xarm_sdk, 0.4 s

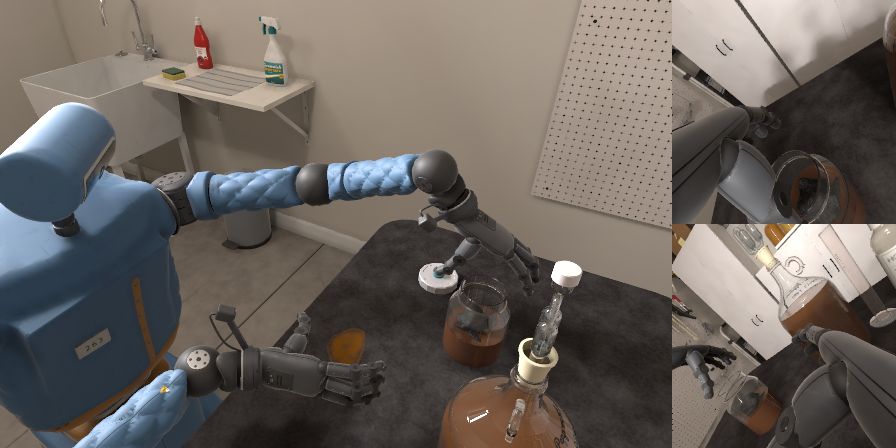R 649 118 157, 21 96 -17, 98 -21 0, 96, tips 17 -37 106, 32 130 106, 6 131 107, -20 131 104. L 805 340 181, 2 0 -100, -97 -24 -1, 96, tips 17 30 112, 31 -121 114, 6 -123 114, -19 -121 112. Camera 901 -296 722, -44 69 -57, 85 52 -2
right.set_servo_cartesian([648.8, 118.0, 157.4, -179.1, -79.9, 77.0])
right.set_gripper_position(850)
right.move_thumb(16.6, -36.6, 106.4)
right.move_index(31.8, 129.7, 106.0)
right.move_middle(5.6, 131.0, 107.4)
right.move_ring(-20.5, 130.7, 104.1)
left.set_servo_cartesian([804.5, 339.8, 181.3, -179.2, -0.4, -76.1])
left.set_gripper_position(850)
left.move_thumb(16.6, 29.9, 112.4)
left.move_index(30.7, -120.7, 114.4)
left.move_middle(5.6, -122.8, 114.4)
left.move_ring(-19.5, -121.5, 112.0)

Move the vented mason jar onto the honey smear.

right.set_servo_cartesian([648.9, 118.1, 157.4, -179.1, -79.9, 77.1])
right.move_thumb(16.7, -36.9, 106.2)
right.move_index(31.6, 130.0, 106.8)
right.move_middle(5.6, 131.3, 107.0)
right.move_ring(-20.8, 130.7, 104.3)
left.set_servo_cartesian([806.1, 337.2, 150.6, -180.3, 0.0, -76.1])
left.move_thumb(16.6, 18.9, 119.4)
left.move_index(30.0, -110.2, 120.8)
left.move_middle(5.6, -111.1, 122.6)
left.move_ring(-18.8, -111.2, 118.5)
